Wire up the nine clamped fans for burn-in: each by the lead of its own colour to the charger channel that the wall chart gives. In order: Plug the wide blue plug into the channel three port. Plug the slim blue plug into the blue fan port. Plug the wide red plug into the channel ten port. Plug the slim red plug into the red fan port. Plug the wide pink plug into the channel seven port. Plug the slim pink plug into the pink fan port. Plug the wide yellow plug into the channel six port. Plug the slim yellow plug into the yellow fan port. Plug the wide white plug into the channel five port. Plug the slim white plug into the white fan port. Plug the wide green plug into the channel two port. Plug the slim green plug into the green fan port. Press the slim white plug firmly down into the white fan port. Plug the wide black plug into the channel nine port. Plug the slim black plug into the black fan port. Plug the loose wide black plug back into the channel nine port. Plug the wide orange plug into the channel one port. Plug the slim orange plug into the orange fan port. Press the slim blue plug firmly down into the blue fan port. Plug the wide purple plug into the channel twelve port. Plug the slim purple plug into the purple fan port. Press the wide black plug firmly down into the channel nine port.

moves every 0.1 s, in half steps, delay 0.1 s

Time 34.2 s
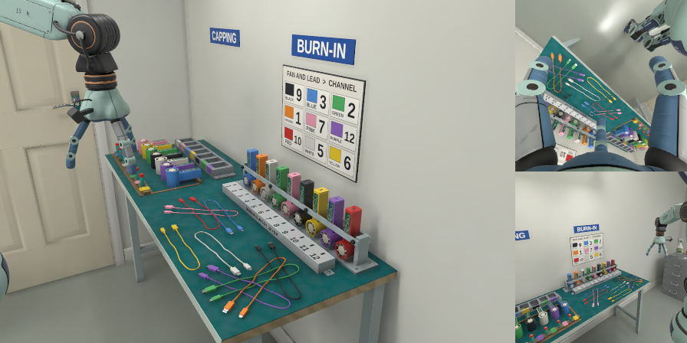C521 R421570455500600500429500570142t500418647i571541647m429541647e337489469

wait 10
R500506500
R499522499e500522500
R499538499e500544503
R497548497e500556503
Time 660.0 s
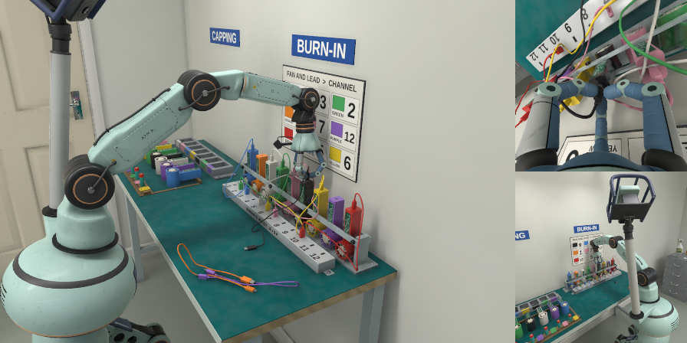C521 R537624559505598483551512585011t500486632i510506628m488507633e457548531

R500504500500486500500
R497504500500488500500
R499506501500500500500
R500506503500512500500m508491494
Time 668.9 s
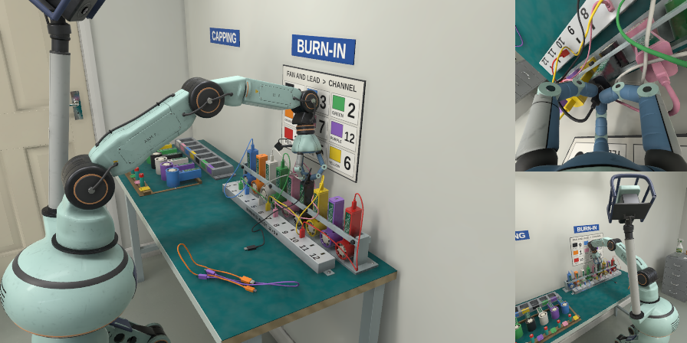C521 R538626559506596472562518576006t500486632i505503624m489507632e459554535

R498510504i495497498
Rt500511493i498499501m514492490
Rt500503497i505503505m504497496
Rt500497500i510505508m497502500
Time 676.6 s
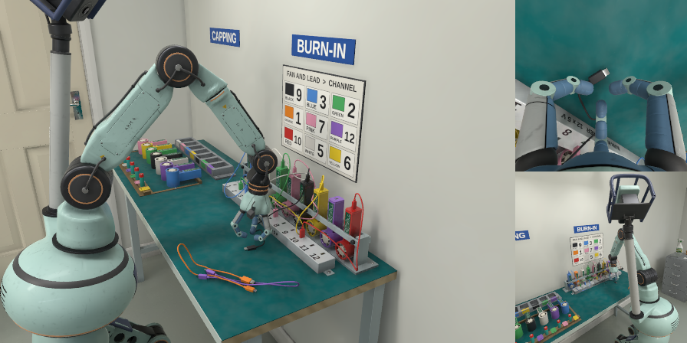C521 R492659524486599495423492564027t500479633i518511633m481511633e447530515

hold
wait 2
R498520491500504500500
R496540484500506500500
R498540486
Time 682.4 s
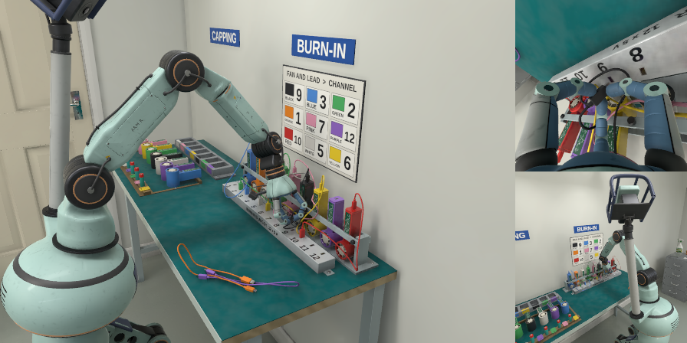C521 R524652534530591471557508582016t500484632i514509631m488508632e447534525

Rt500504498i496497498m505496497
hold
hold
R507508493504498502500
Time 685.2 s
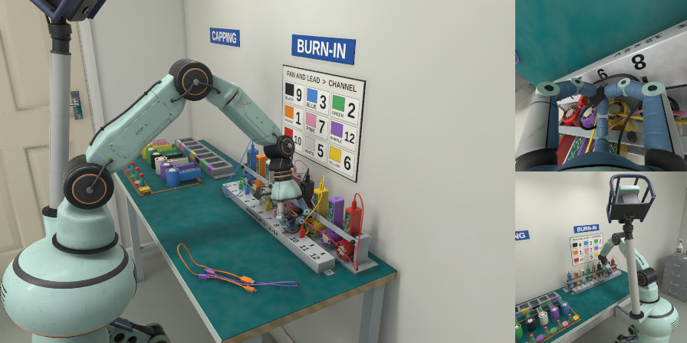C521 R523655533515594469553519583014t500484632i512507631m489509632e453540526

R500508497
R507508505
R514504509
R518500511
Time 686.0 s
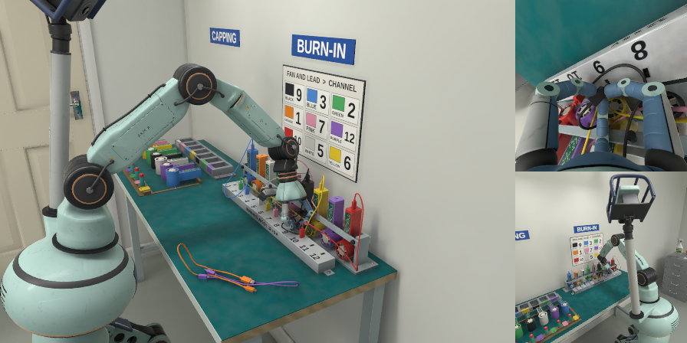C521 R528656534516594468554519582014t500484633i512507631m489509632e455543527

hold
R500502500t500505497i497499498m505495497
R494502497500500500500t500506497i496498498m505495496
R490500495503500492500m506494496
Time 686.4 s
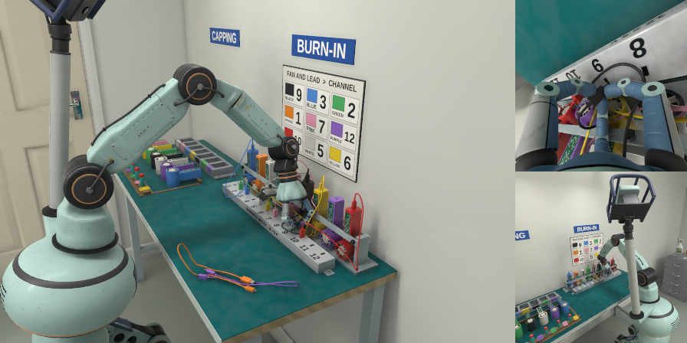C521 R528656534516594469554518582014t500484633i512507631m490509632e455543527

R487496495508500485500t500505497i497499498m505494496
R489494497511500482500t500505498i498499499m504495498
R490494498511500482500m504495497
R493498498506500489500i498499498
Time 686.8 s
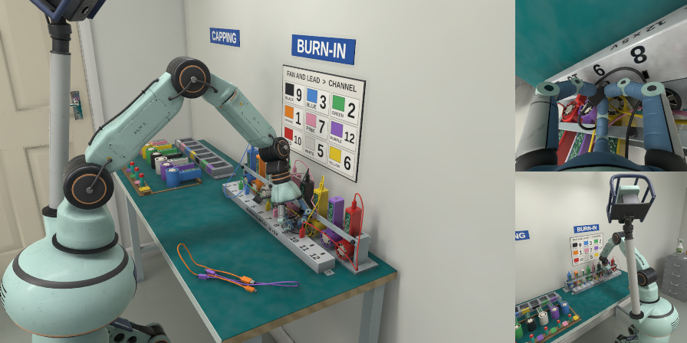C521 R526656534527593474555507583014t500484633i512507632m489509633e452539525

hold
hold
hold
R504502502499504499500
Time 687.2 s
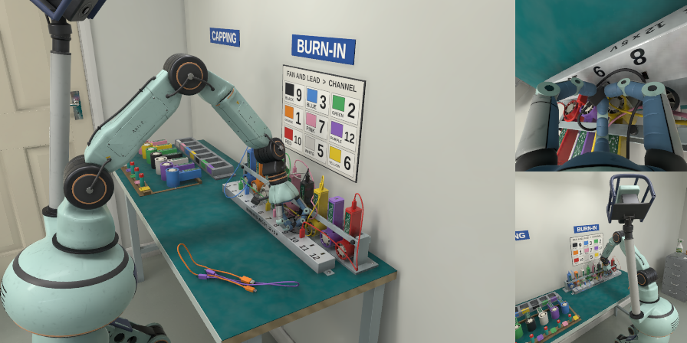C521 R525656534530592476555504583014t500484633i513507631m490509633e450536525

R507504502499506499500
R507506502499504499500
R507508499
R503506497499502501500
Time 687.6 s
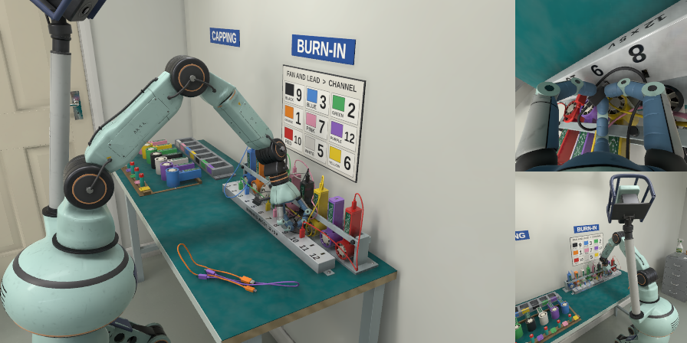C521 R527657534530592474558504581014t500484633i513507631m490509633e451538525

R497504497497500506500
R497504500495500513500t500506497i496498498m506494496
R498502504494500517500t500506496i496497498m506493495
R500500508494500517500t500505497m506494496
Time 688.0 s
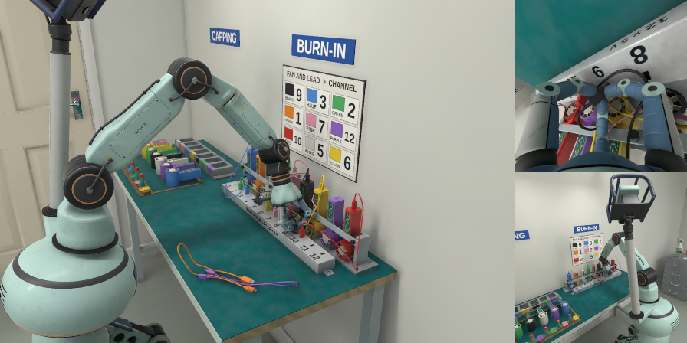C521 R526657533524593471558510581013t500484633i512507631m489509633e452539526

R498498513497500514500t500506497m507494495
R497498514500500511500i496498497m508493495
R495500513500500508500
R495500510503500506500
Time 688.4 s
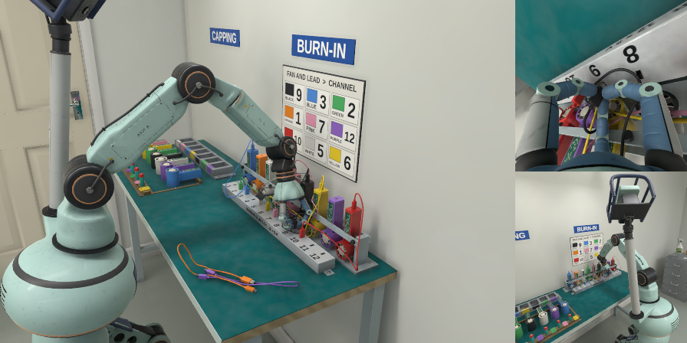C521 R526656536515594470556517581011t500485633i509505629m489509633e454542527

R495500510t500507497
hold
hold
hold
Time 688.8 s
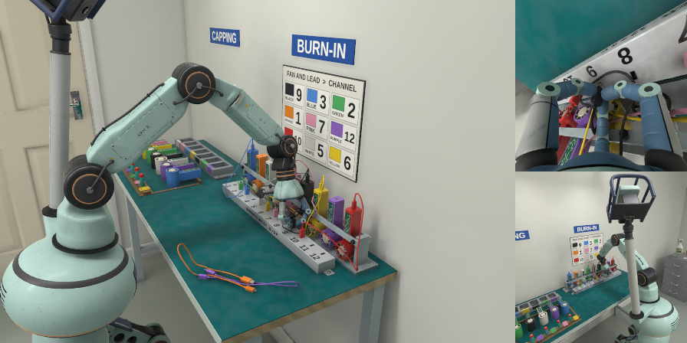C521 R525656537514595470556517581011t500484633i508505628m489510634e455543528

hold
hold
hold
R500504503501500499500
R500504503503498497500t500510494i496497498m512490490
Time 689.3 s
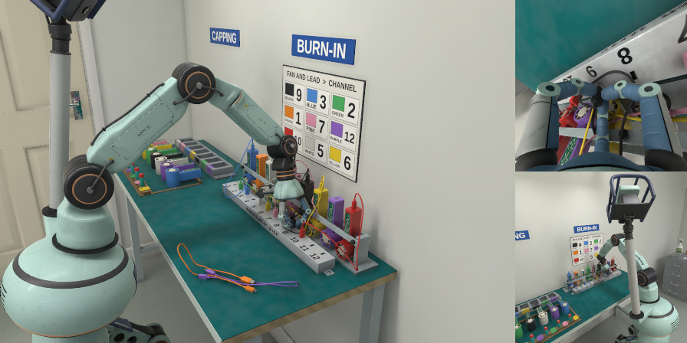C521 R525656537514595471556517581010t500485633i508505628m489510634e455543528

R500506503503494497500t500512493i493496496m515488488
R500506503501490499500t500512492m515488487
R499508501500496500500
R499510501500506500500t500513492i495497496m516488487
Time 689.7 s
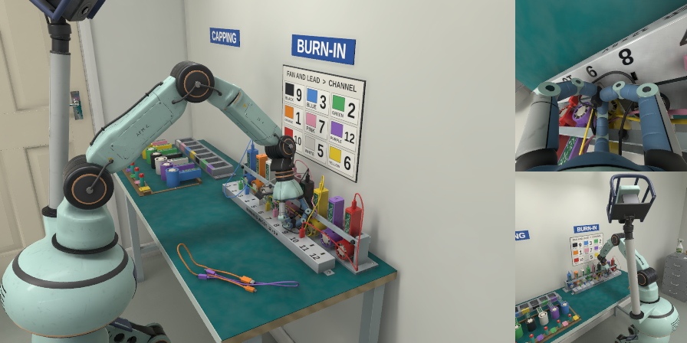C521 R525656537516595472553515583009t500485634i506504628m488510634e454542527

R497510503501512501500
R497510503501514501500
R500512503500504500500
R500512503500494500500
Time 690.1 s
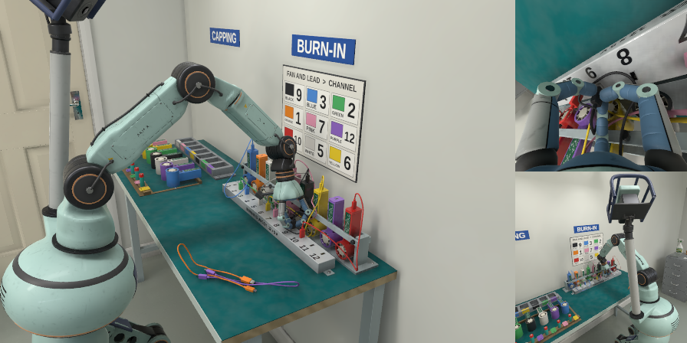C521 R525657537514595471559515580009t500485634i505504628m488510634e455543527

hold
hold
R500510506501496501500t500515490i493496495m518487484
R498510507501492501500t500517487i490494492m522485480
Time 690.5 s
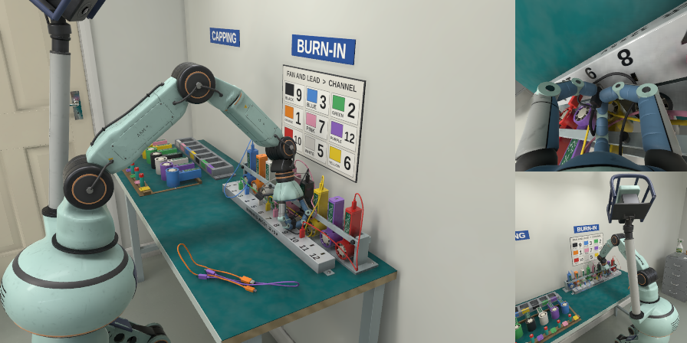C521 R525657537515595471557515581009t500485634i505504627m488509634e454543527

R498512504t500518487
R498512504m523485479
R497512506500506500500
R497514506500512500500
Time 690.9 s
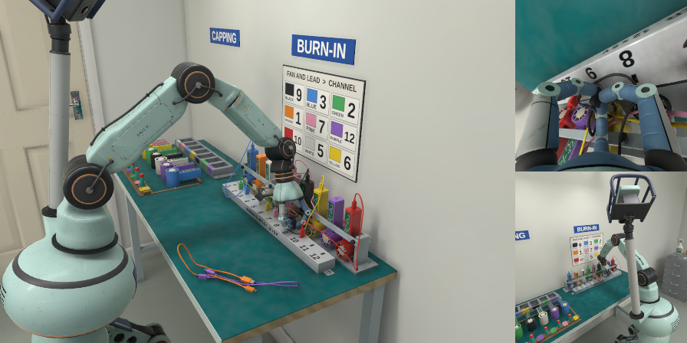C521 R525657537516595472554515583008t500484634i504503627m488509634e454542527

hold
R497514506501498501500
R497512506
Rm523485480
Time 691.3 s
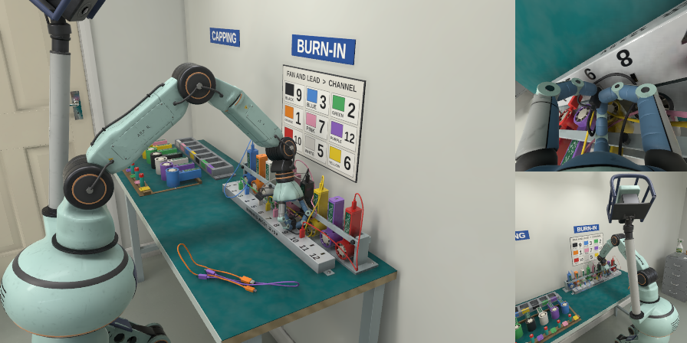C521 R525658537515595471557516581008t500484634i504503626m488509634e455543528

R500510506t500513490i496497497m517489485
Rt500503496i506503503m505496494
Rt500496499i513507506m496501498
R498510504t500496500i514508507m494502499
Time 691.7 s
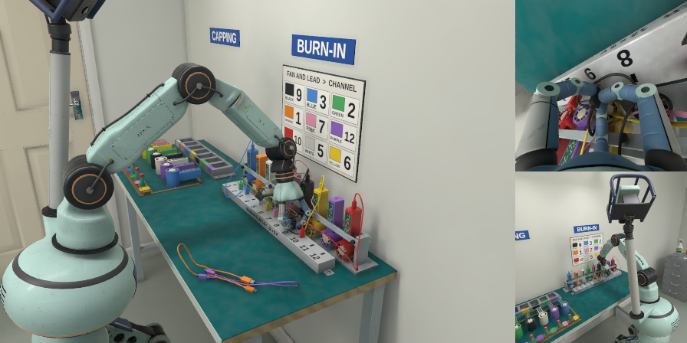C521 R525658537515595471556516581009t500484633i505503626m488508634e455543528

Rt500496500m494502500
Ri510506505
Rt500499500i511506505m499501500
R499504501t500501500i511506505
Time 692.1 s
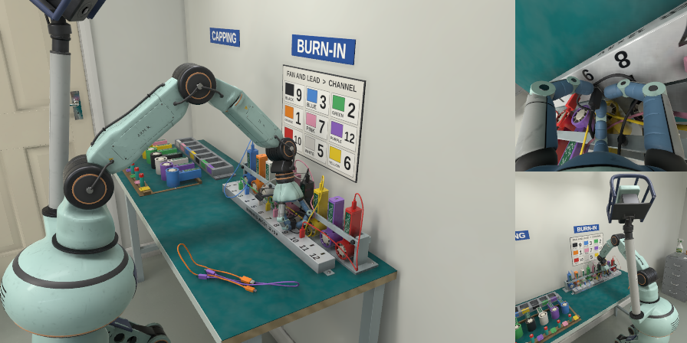C521 R525658537515595472556515581021t500479633i512507630m482510632e455543528

R500500500t500501500i512507505
R502494496501500501500i511506505
R506480489514496509500i509505504
R508468485528494518500t500506500i499499501m504497500
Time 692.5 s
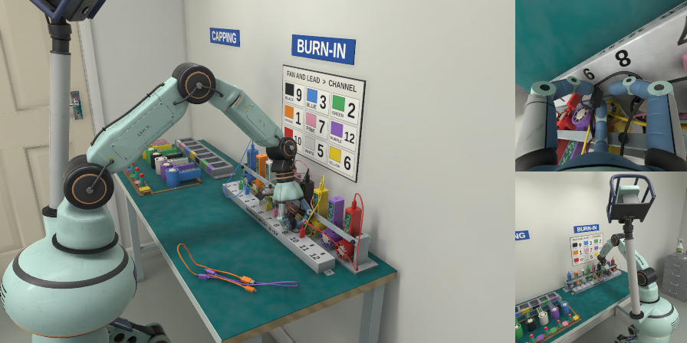C521 R525657537514595473556515581028t500480633i521512633m482511632e455543527

R509466486530494518500t500505500i494497498
R507474490528496515500t500505500i493496498m504497500
R506484495517498509500t500504500i493496498m504498500
Ri495497499m504498500
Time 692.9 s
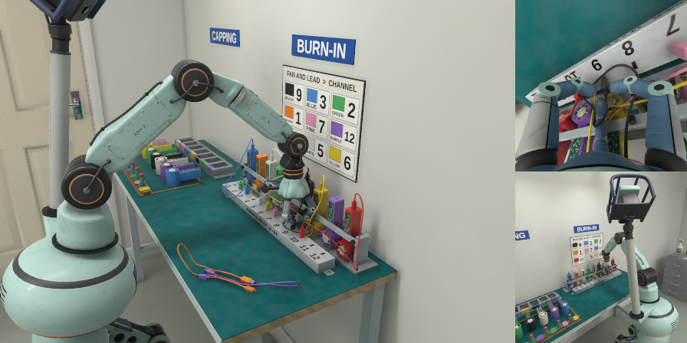C521 R526651535503600493551504586020t500485633i519511634m486508632e455540519

Rt500504500i495497499m504498500
R499502501t500504500i495497500m504497500
R497502503t500504500i495497500m504497500
R494502505t500505500i495497500m504497500
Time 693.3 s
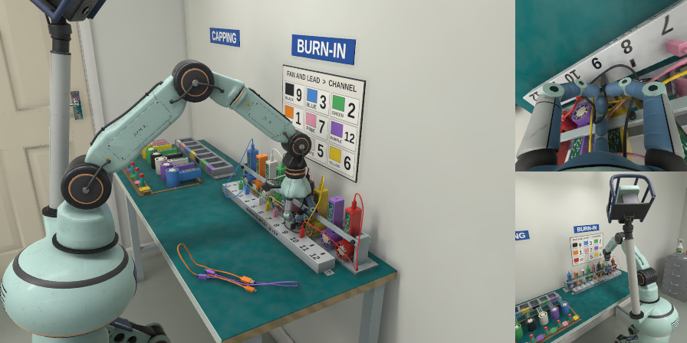C521 R526650535501600496551503586009t500490633i513507633m490506633e456540519

R494504505t500505500i500500499m504498500
R496508504t500505500i501501500m505497500
R497512503t500503498i496498498m504498497
R499514501t500503497i493496497m505496496
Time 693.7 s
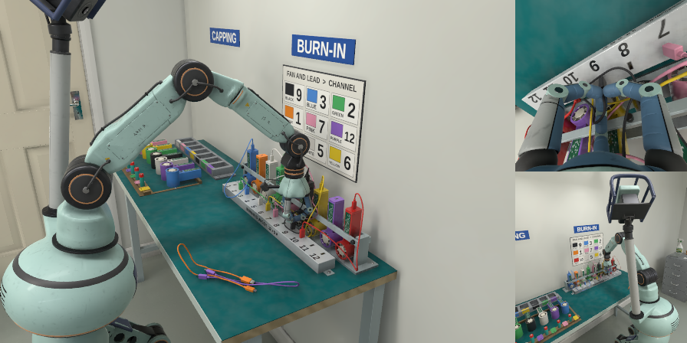C521 R525651536502600496551503586001t500494633i511507633m494504633e455540519

R500518500t500504497i492495496m505496495
R500520497m506496495
Rt500505497i492495496m507496495
Ri491494496m508495495
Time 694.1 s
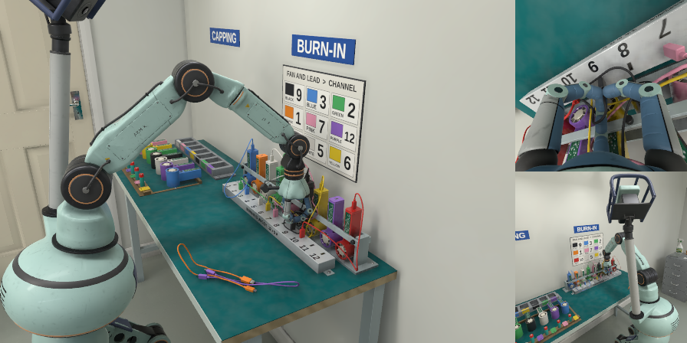C521 R526652536502600496551503586001t500494632i510506632m493504632e456540519

R499514499t500506497i491494495m509495494
hold
Rt500506496i490494494m510494493
R499510499t500498502i498498501m502499500
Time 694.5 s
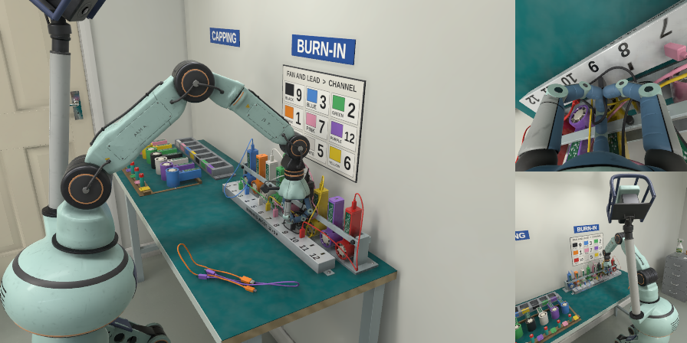C521 R526652536502600496551503586001t500494632i510506632m493504632e456540519

R499506499t500480510i513507509m485509509
R499504499t500469512i525514512m472516511
R499502499t500468510i527516511m470518510
R499504499t500471507i517510505m479512505
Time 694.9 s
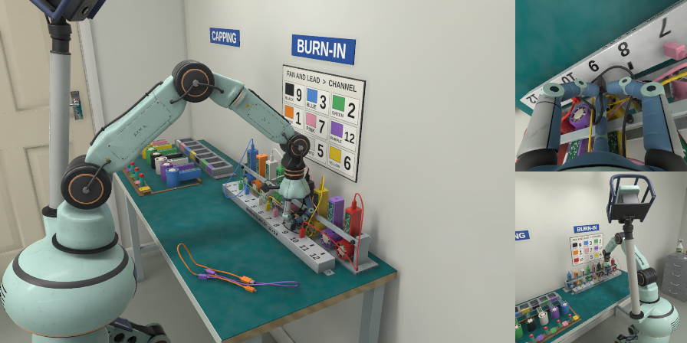C521 R526651536502600496551503586025t500483637i520512640m482511640e456540519

R500490500t500489501i507504501m492504501
R494474503t500497501
R487456507500502500500t500502500
R466438501501514501500t500501500
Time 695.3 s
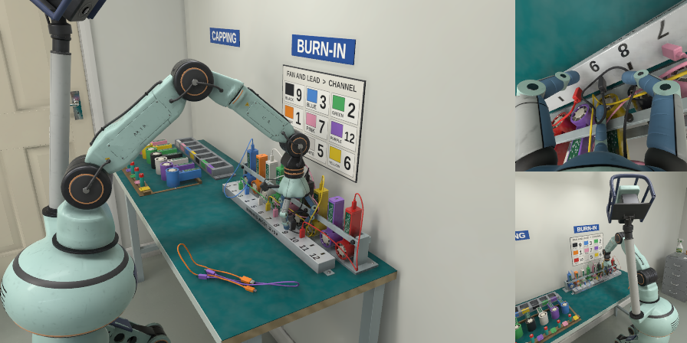C521 R525649536502600496551503586069t500457644i536521644m463521644e454539519

R447428489501530501500
R433438472503548503500
R430454459503564506500m501500500
R436472451501570507500
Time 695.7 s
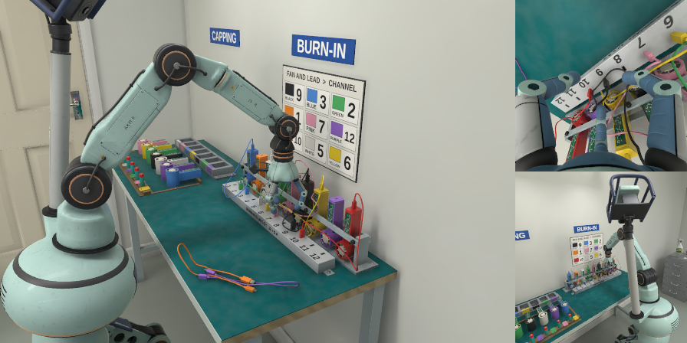C521 R515636534500600497568502573069t500458644i537521644m463521644e443528516

R443486447501570507500
R450496446501570507500
R453500443498572507500
R457502444497570508500
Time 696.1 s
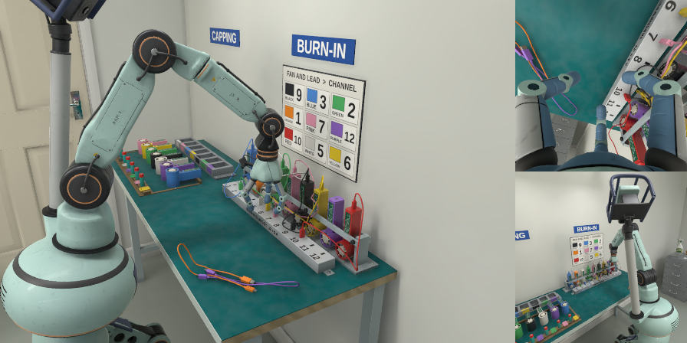C521 R503632524496600500594504535069t500458644i537521644m464521644e434520510

R460504445497572508500
R461506446495570510500
R460506445495570510500
R460506445495570510500
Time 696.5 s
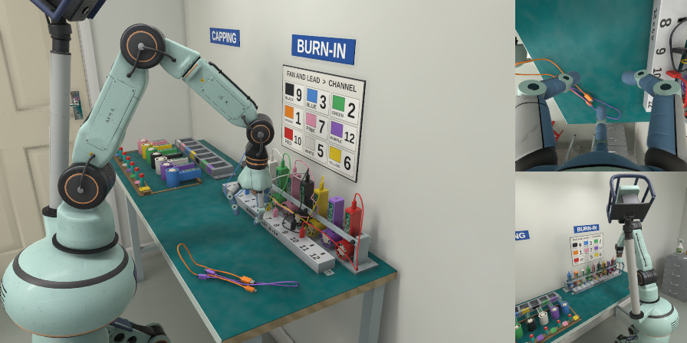C521 R492633511490599502596511476069t500458644i537521644m464521644e430517506

R459506443493570510500
R457508442491570511500
R457512442491568511500
R457526442491568511500
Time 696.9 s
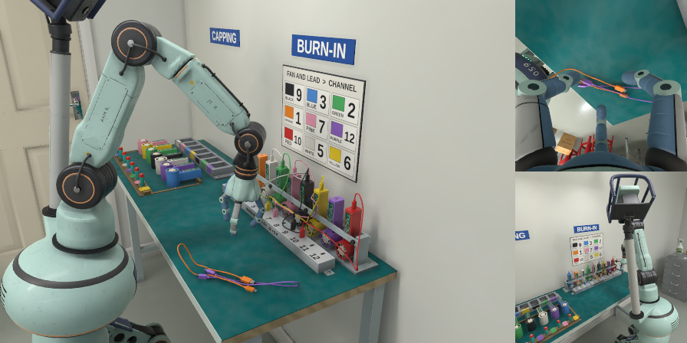C521 R484634500485599505574514434069t500458644i537521644m464521644e428516502

R457542442491568511500
R468560453490558509500
R479570471491544508500
R489564485494526505500
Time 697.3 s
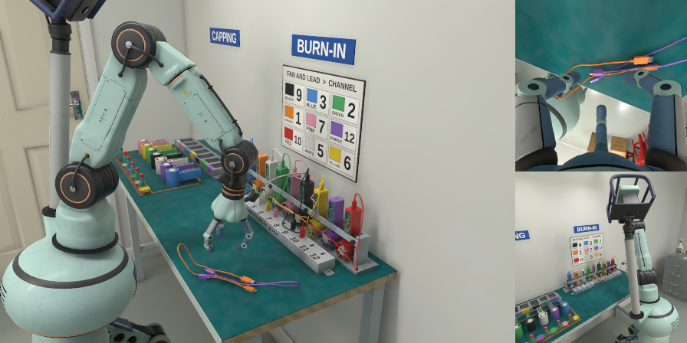C521 R474643487480598508527513405069t500458644i537521644m464521644e431517498

R495548494
R497526500
hold
hold
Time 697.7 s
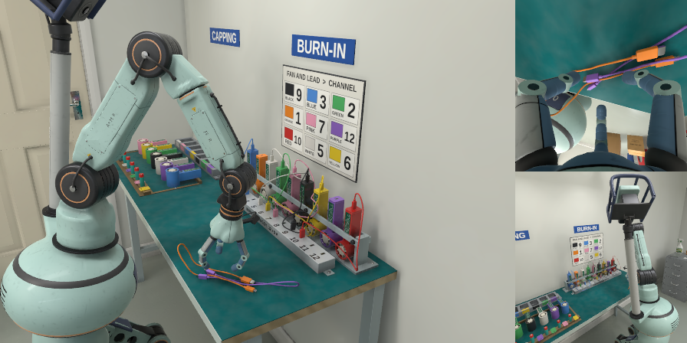C521 R473654484478597508515512402069t500458644i537521644m464521644e439522496

hold
R501516499
R501532499
R500532500
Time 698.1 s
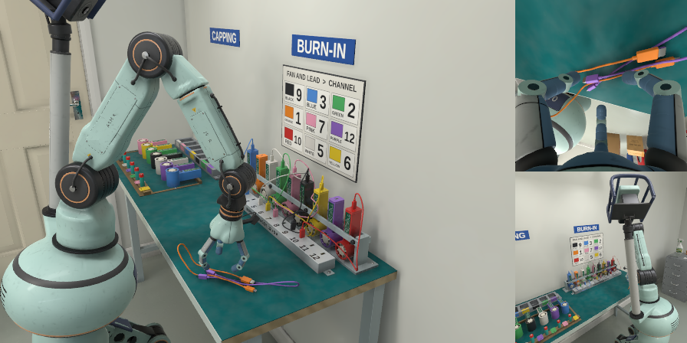C521 R473655485479597508515511402069t500458644i537521644m464521644e440522496

R500524500
R500514500
R501508499
R512504492
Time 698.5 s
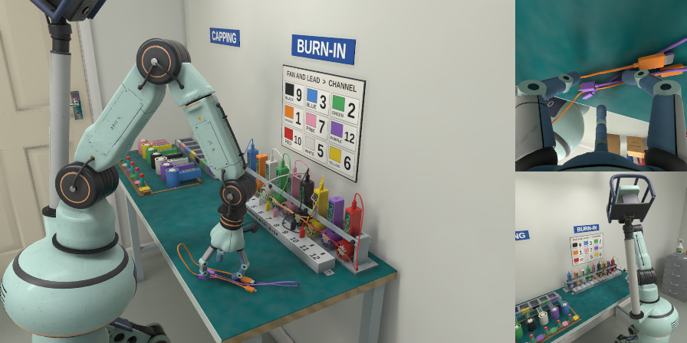C521 R473660484478597508515511402069t500458644i537521644m464521644e444525495

R522502485
R525500483
R526500484
R524500500
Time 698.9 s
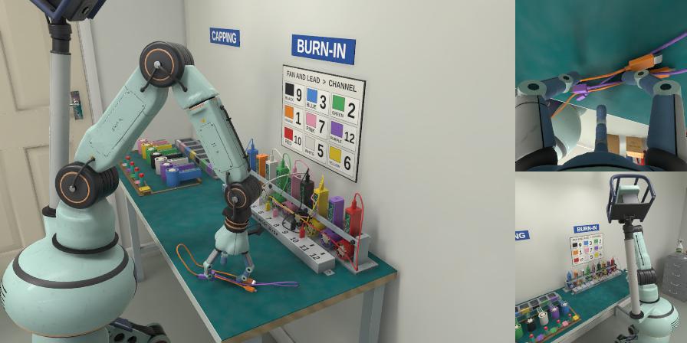C521 R476661482479597508515511402068t500458644i537521644m464521644e446527494

R523500517
R522500526
R520502528
R517504522
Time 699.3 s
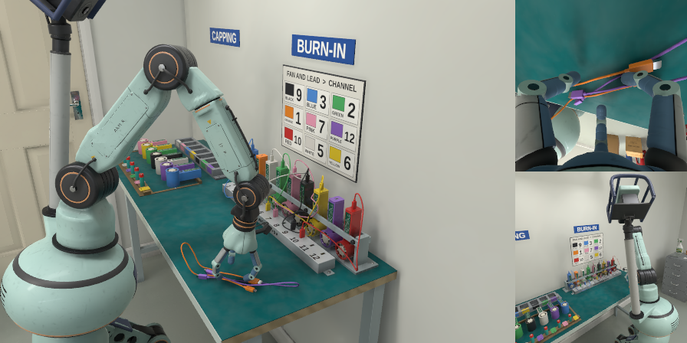C521 R481661483479597508515511402067t500458644i535521644m464521644e448528495

R515506519
R516504520
R520502525i503500501
R515496516i504501501
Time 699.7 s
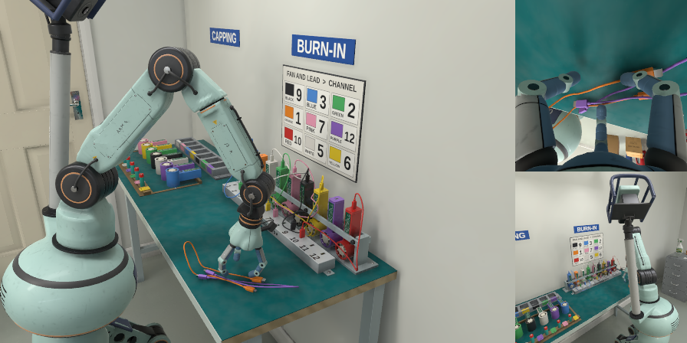C521 R485662489479597508515511402067t500458644i534520644m464521644e450530497

R505488506i501500500
R500474500
R501466499t500504496i494497493m505497493
R511478498499502496500t500509493i489494489m510494489
